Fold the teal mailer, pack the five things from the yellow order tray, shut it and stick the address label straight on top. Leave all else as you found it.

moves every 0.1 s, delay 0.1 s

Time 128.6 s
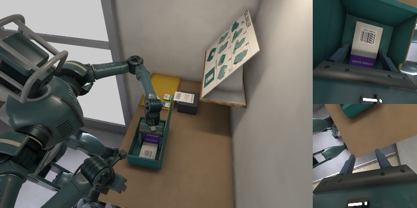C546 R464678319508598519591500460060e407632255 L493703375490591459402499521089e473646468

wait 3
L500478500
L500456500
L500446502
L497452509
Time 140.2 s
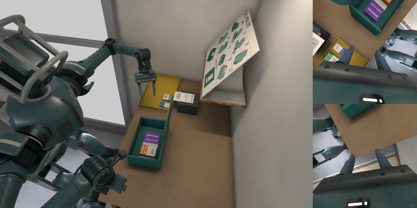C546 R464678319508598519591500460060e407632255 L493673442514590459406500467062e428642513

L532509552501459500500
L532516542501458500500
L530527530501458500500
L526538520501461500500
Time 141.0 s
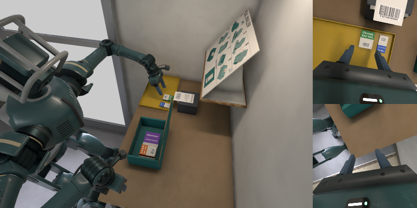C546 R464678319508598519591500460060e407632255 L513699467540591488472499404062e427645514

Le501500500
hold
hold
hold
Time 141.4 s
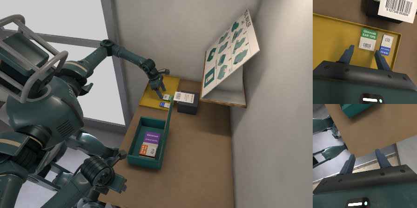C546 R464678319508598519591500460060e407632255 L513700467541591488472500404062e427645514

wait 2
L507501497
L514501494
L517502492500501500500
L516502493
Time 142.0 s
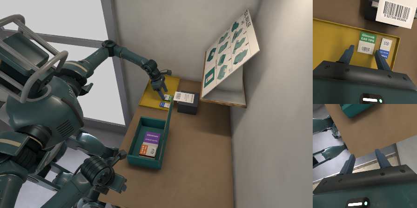C546 R464678319508598519591500460060e407632255 L518701465540591488472500404062e432646512

L512504495
L508507496
L505510498
L503511499
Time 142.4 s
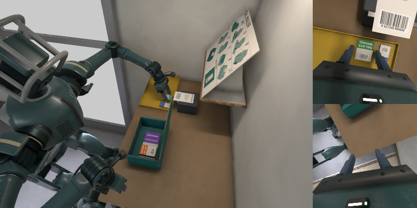C546 R464678319508598519591500460060e407632255 L522703463540591488471500404062e436647510

L502507500
hold
L500501500
L500501500500501500491
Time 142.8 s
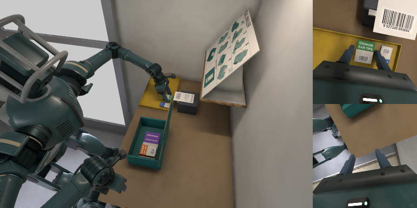C546 R464678319508598519591500460060e407632255 L522705463541591488471500404062e436647509

hold
hold
L500501500500500500491
hold
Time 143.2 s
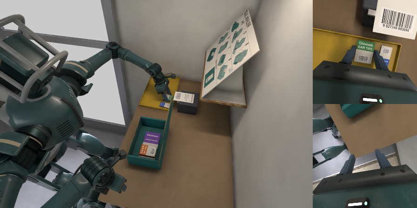C546 R464678319508598519591500460060e407632255 L522705463541591487471500404049e436647509

L500501500500499500491
hold
L500501500500500501491
hold
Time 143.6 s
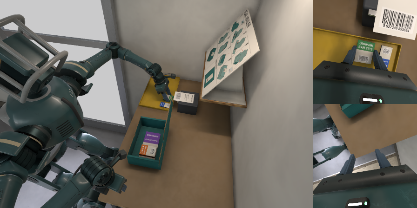C546 R464678319508598519591500460060e407632255 L522705463541591488471500404048e436647510

hold
L500501500500500500500
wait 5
L500495500
L500487500
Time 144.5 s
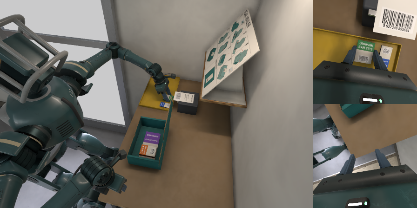C546 R464678319508598519591500460060e407632255 L522705463540591488471500404048e436647509

L498471499500501500500
L495459499500503500500
L489451498500512500500
L482450495500522500500
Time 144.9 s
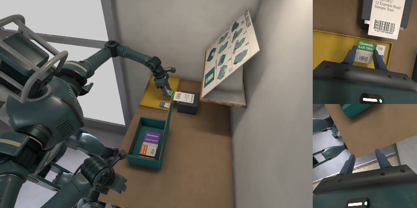C546 R464678319508598519591500460060e407632255 L520692463540591486468500405048e435645510

L473458489499531500500
L466468483499537501500
L462479473500539501500
L460488463500540500500
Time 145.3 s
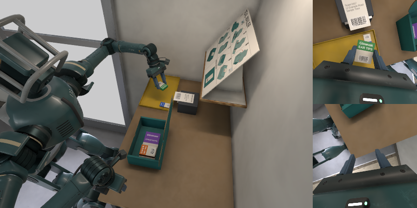C546 R464678319508598519591500460060e407632255 L508675458530591470429500430048e430643513

Re500501500 L461496452499540500500e508495496
L465501444499539501500
L472503438500536501500
L478506436500533501500
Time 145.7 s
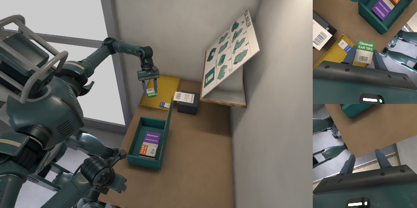C546 R464678319508598519591500460060e407632255 L493674437509591459402500479048e433641511

L485507436499530500500
L492508436499525500500
L501508436499515500500e545497460
L510509437
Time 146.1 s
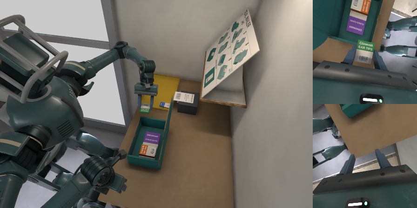C546 R464678319508598519591500460060e407632255 L487677410492591459402500519048e451641499

L519510440
L525511446
L518508466
L508503487
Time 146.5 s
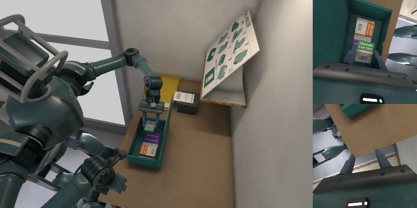C546 R464678318508598519591500460060e407632255 L495681385490591459402499522048e469641476

hold
hold
hold
L500500501
hold
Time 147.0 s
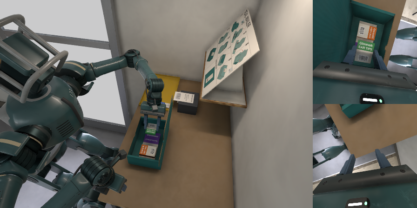C546 R464678319508598519591500460060e407632255 L496681385491590458402500521048e469641476

hold
hold
L500517500
L500535501
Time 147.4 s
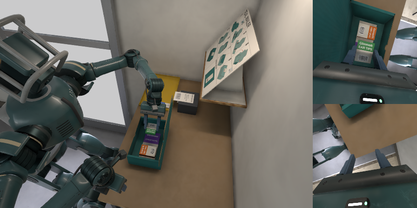C546 R464678319508598519591500460060e407632255 L496681385491590458402500521048e469641476

L499542501
L500537501500500500500e499514501
L500528501e500509499
L500517500500500500514e500504500
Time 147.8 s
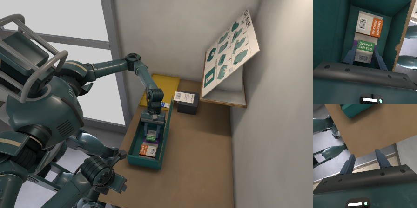C546 R464678319508598519591500460060e407632255 L496698385491591459402500521048e469647477

L500508500e500502500
Le500500500
hold
hold
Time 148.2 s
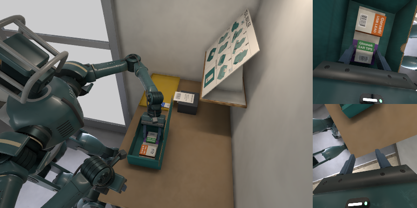C546 R464678319508598519591500460060e407632255 L496701385491591458402500521062e469649477

hold
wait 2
L500478500
L500457501500500500485
L497450505
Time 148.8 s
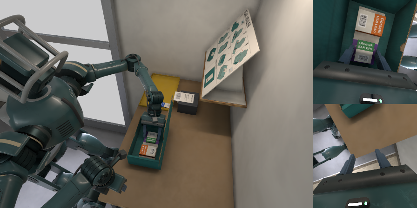C546 R464678319508598519591500460060e407632255 L496698385491590458402500521062e469647477

L493457513
L485469531
L478481549
L479489560500499500500
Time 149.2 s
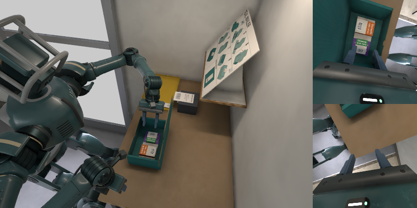C546 R464678319508598519591500460060e407632255 L492680392491591459402500521047e465640483

L486491563500496500500
L495492564500486501500
L503493565500474501500
L511495564501466501500
